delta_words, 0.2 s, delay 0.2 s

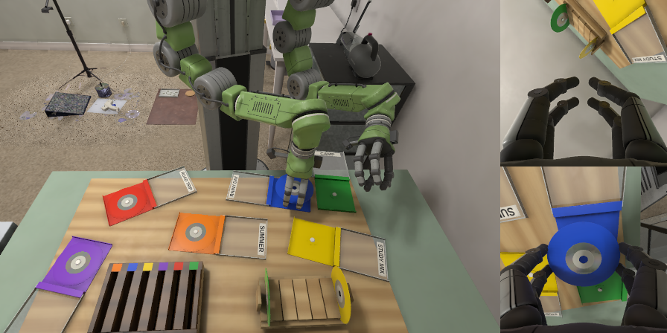R 154 603 460, 3 100 0, 22 0 98, 102, tips 19 -59 146, 18 59 147, -18 58 147, -18 -58 147. L 305 468 375, -26 29 -92, 71 71 2, 13, tips 18 15 146, 18 -14 146, -18 -15 146, -18 14 146. Base. Camera 662, 3 75 67, 100 -4 0

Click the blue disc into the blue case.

R left 2 down 15 away 12 ccw 4 tipleft 2 close 15t500505501i500493501m500495501r500506501 L near 1t500500500i500500500m500500500r500500500 B500500500
